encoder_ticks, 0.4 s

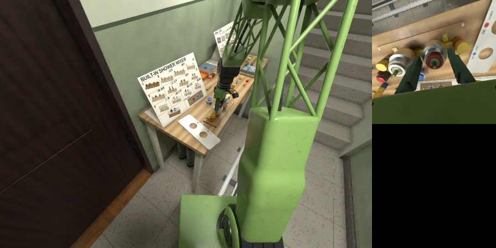R joints -2 25 127 1 27 -55, 650 20 79, 0 0 -100, -83 55 0, 60. Torso joints 573. Camera 18 197 641, 66 2 -75, 3 -100 0
2027,2335,3496,2054,2360,1420,60,573

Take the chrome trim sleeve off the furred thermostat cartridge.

2027,2334,3496,2054,2361,1420,21,573
